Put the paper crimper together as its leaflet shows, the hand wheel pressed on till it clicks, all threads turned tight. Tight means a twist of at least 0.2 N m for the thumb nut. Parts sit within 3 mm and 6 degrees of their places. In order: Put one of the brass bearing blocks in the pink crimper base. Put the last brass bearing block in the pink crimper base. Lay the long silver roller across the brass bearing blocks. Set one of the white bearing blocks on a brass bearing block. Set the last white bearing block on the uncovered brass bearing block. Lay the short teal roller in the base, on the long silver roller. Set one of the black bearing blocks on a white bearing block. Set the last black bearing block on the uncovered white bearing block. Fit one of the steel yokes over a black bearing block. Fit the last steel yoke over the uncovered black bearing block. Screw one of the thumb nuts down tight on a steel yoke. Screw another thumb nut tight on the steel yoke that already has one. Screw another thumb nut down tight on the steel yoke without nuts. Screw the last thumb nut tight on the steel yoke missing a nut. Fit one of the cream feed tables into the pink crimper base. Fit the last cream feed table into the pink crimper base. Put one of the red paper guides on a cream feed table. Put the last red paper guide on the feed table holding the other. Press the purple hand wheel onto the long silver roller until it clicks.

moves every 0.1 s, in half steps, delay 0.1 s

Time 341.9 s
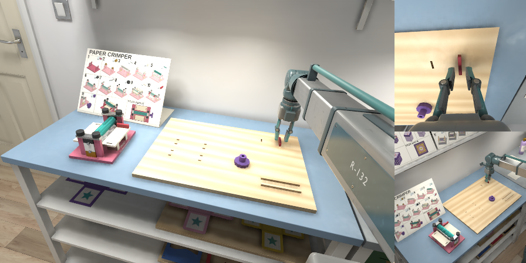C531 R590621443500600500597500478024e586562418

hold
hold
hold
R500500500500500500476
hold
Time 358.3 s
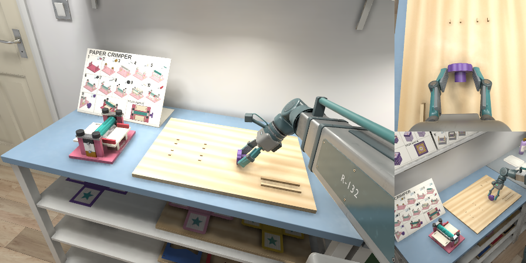C531 R547621410444582512522500598064e576569378

hold
hold
R499500502499500494503
R497498501497500483500
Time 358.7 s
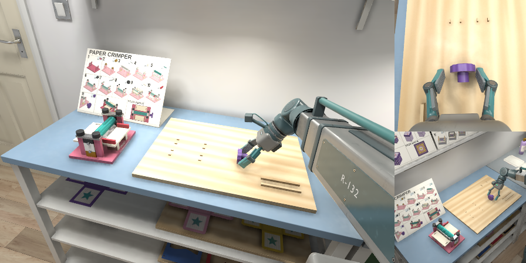C531 R547621410444582512522500598067e576569378

R494498501494500470500
R493498500492500461500
R492498502491500456500
R493496503490500453500
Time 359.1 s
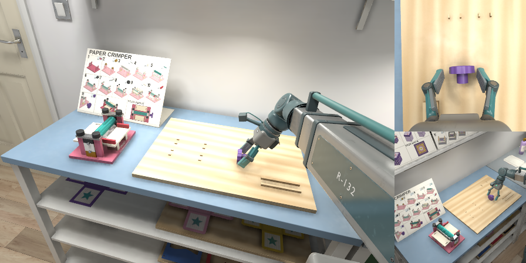C531 R546621410458590509521500598070e567564380

R492498502490500450500
R492500502490500450500
R492500502491500456500
R493500503492500461500
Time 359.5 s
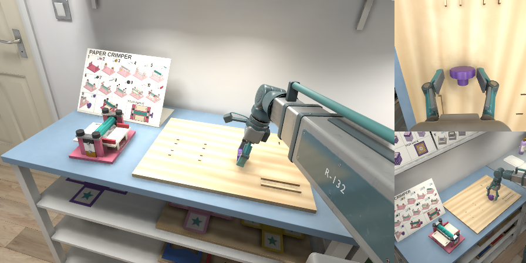C531 R544620410485599503521500598070e553561384

R496500502494500472500
R499500502497500483500
hold
hold
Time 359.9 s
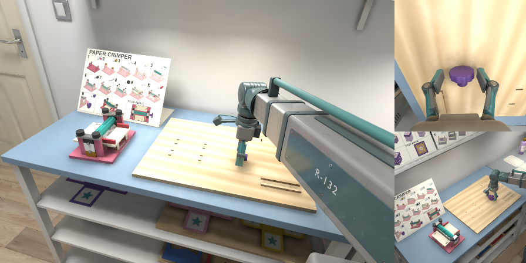C531 R544620410500600500521500598070e547560386

hold
hold
R498508503
R498514506500500500460
R498514506500500500460
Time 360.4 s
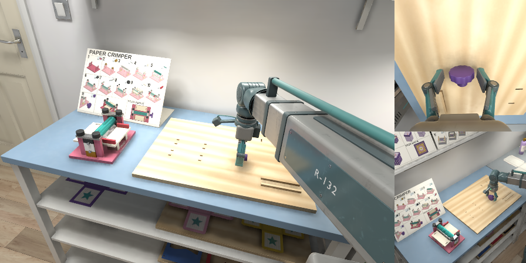C531 R544621411500600500521500598070e547561386

R499508504500500500460
hold
R500500500500500500460
R500500500500500500460
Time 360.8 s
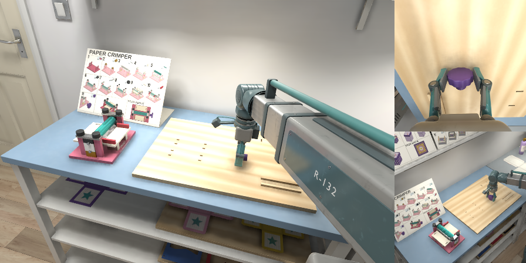C531 R544622411500600500521500598050e547562387

R500500500500500500490
R500500500500500500490
R500500500500500500490
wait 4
R497468501
R491434503500502500500
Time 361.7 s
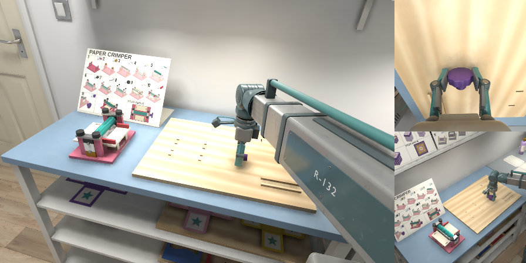C531 R544622411500600500521500598049e547561387

R471406515500510500500
R445402529502520501500
R415424545502532501500
R392452556502540501500
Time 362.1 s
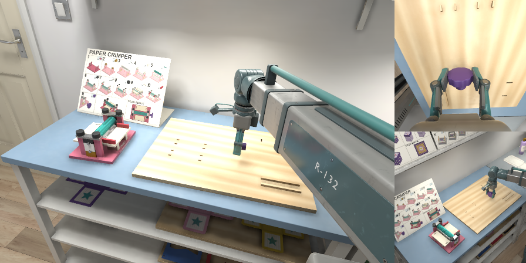C531 R538608414500600501528499596049e540549390

R377480563502544501500
R372492567501546503500
R371500566502546504500
R371500566502548504500
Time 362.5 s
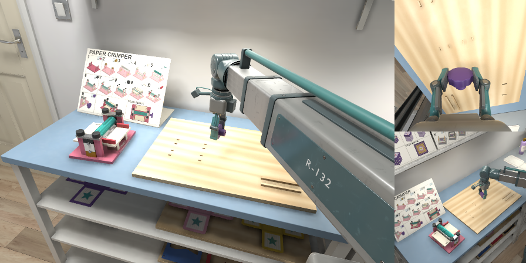C531 R521604423500600501548499588049e527547398

R372502564503548502500
R371502566503548502500
R372502567502546501500
R372500567502546501500
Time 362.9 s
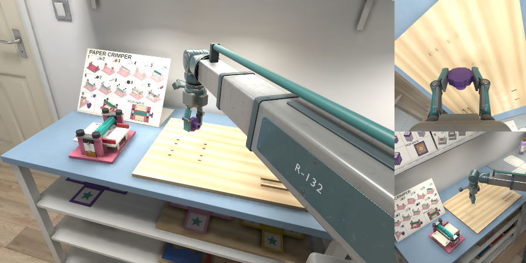C531 R500604434500600503570498571049e509547409

R372500567502548501500
R372500564503548502500
R372502564503548502500
R372502564502546504500
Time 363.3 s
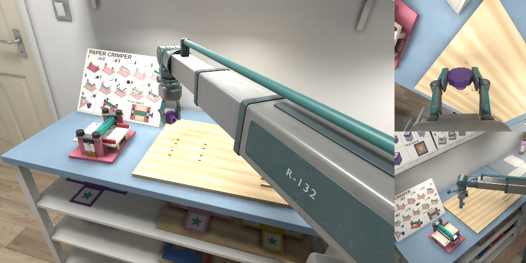C531 R476604447500600504588498547049e484547423

R372502567502546504500
R372500567503548502500
R372500567503548502500
R372502564503548502500
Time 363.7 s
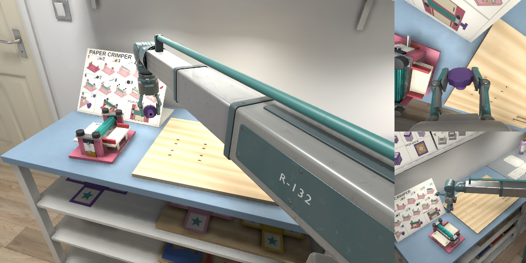C531 R455604458500600505598499521049e464547434

R372508564502546501500
R377520563502544501500
R395550553502538501500
R420578541502530501500
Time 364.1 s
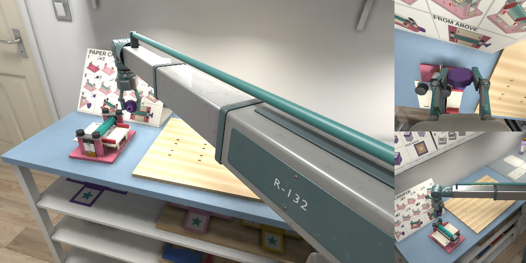C531 R434606469501600506600499495049e444550445

R453592524502518501500
R478586512
R492558504
hold
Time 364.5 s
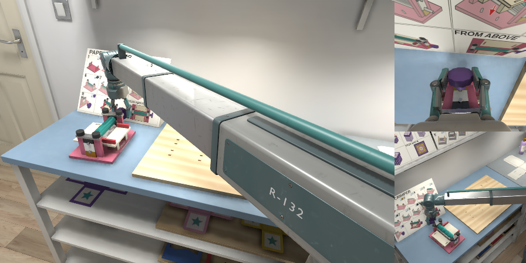C531 R426620473502600506599499484049e439563449

hold
hold
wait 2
R499498497502500501500
R499498494
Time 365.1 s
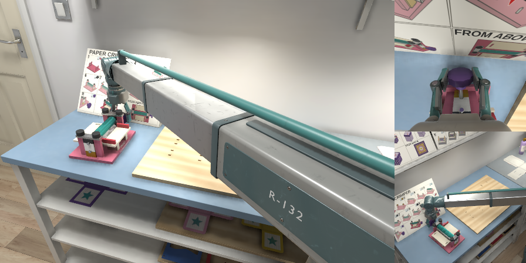C531 R426623473502600507599500484049e439564448

R497498491
R497500486
R497500486
R498500484
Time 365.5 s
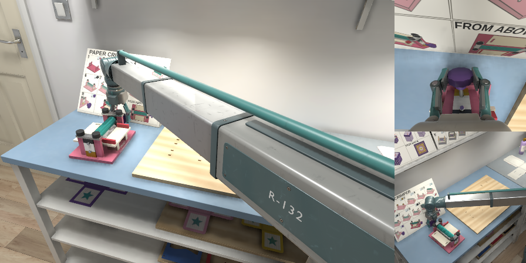C531 R425623471501600507599500484049e439564447

R498500484
R498500484
R497500486
R499500487
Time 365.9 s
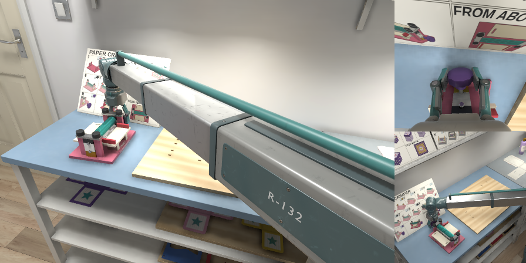C531 R425623469501600507599500484049e438564444

R499500487
R499500490
hold
R499500494
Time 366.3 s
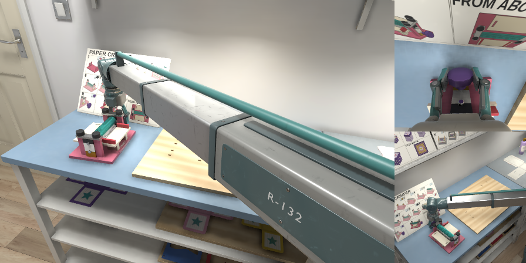C531 R425623467501600507599500484049e438564443

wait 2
R501500503
R502500508
R501500510
hold
R501500506
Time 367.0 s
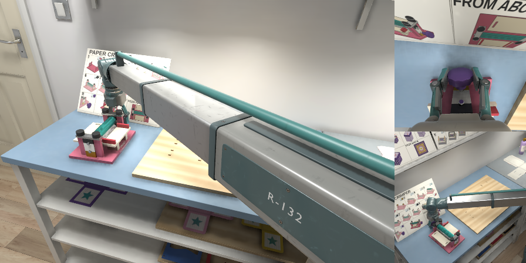C531 R425623468501600507599500484049e438564443

hold
hold
R501500503
R500500500
hold
R501500498
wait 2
R500500500500500500515
hold
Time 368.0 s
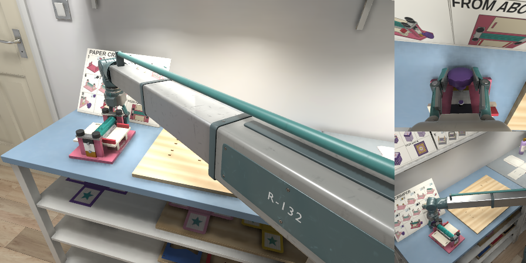C531 R425623468501600507599500484049e438564443

hold
hold
hold
hold
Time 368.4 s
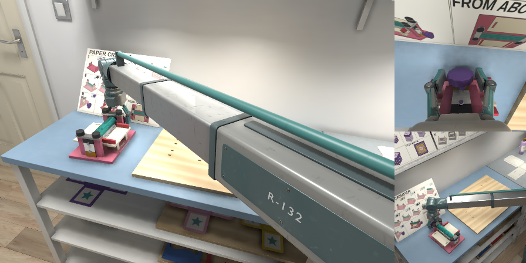C531 R425623468501600507599500484064e438564443

R500484500
R500454500
R501420503500500500526
R501392510
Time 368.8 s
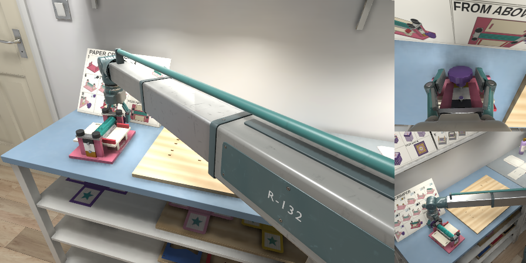C531 R425617468501600507599500484064e438558443

R503378517
R505372522
R505382522
R502400518
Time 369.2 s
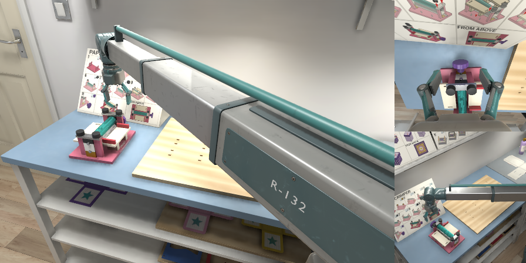C531 R425596471501600507599500484090e439540446

R501428513
R500460507
hold
hold
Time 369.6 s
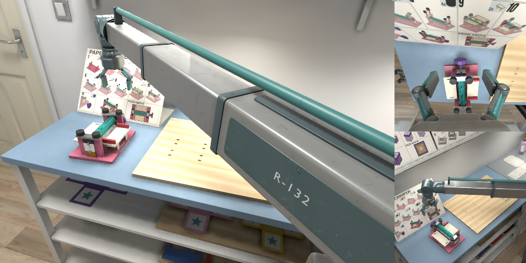C531 R426587472501600507599500484090e439532448

hold
hold
hold
hold
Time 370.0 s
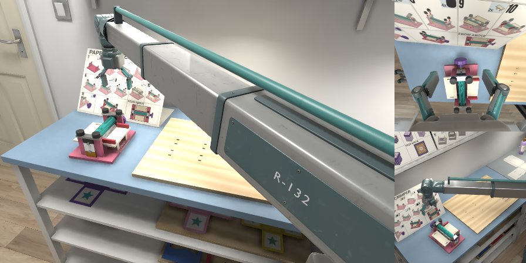C531 R425587472501600507599500484090e439532448

hold
hold
hold
hold
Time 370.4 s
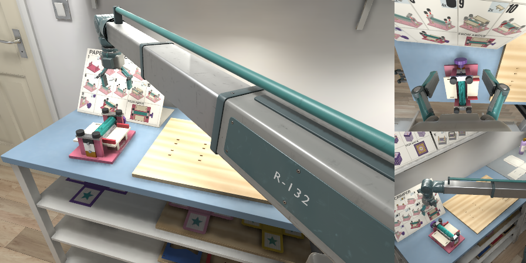C531 R425587472501600507599500484090e439532448

done
